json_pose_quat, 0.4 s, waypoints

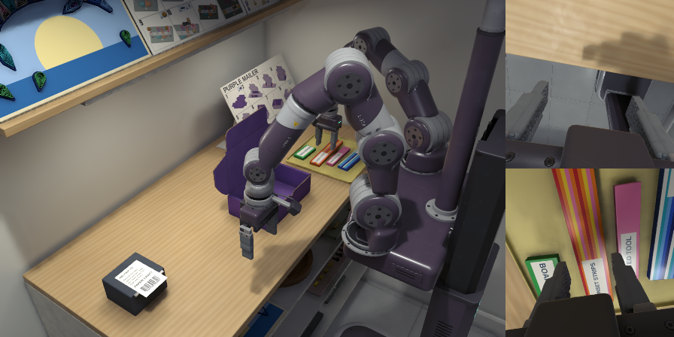R 454 -360 53, 0 0 -100, -100 0 0, 50. L 287 323 176, 0 0 -100, 1 -100 0, 94. Base. Camera -198 1006 962, 49 -67 -56, -82 -57 -3
{"right": {"position": [0.454, -0.360, 0.053], "rotation": [0.001, -0.709, 0.705, 0.001], "gripper": 0.050}, "left": {"position": [0.287, 0.323, 0.176], "rotation": [0.002, -1.000, -0.003, -0.002], "gripper": 0.094}, "base": [0.000, 0.000, 0.000]}

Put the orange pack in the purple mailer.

{"right": {"position": [0.453, -0.366, 0.017], "rotation": [0.001, -0.709, 0.705, -0.002]}}
